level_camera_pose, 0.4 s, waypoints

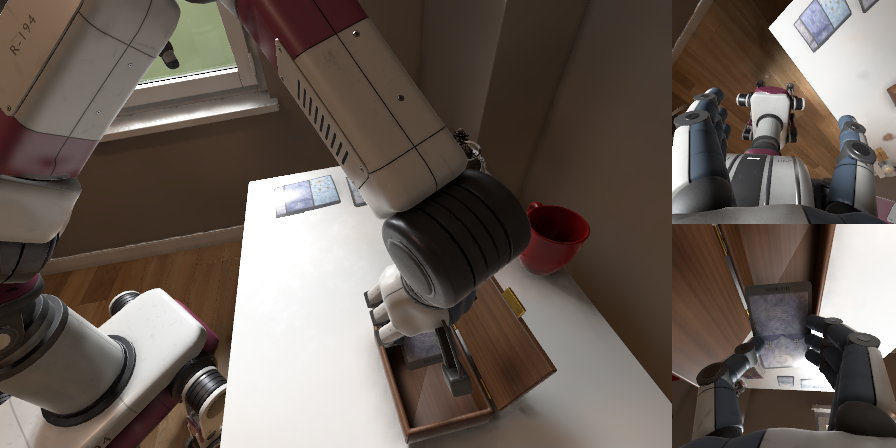R 59 394 218, 1 96 29, -98 6 -19, 47, tips 0 -32 145, 23 33 147, 0 32 147, -23 33 146. L -328 138 566, 0 100 0, 79 0 -61, 126, tips 0 76 145, 23 -74 147, 0 -74 147, -23 -74 147. Camera 512, -9 70 71, 99 12 0
R515599304501596529402506481047t500500500i500500500m500500500r500500500 L418534392500600500579500439126t500500500i500500500m500500500r500500500

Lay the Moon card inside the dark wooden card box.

R517599294500595531402506481032t500510498i500495499m500496499r500495499
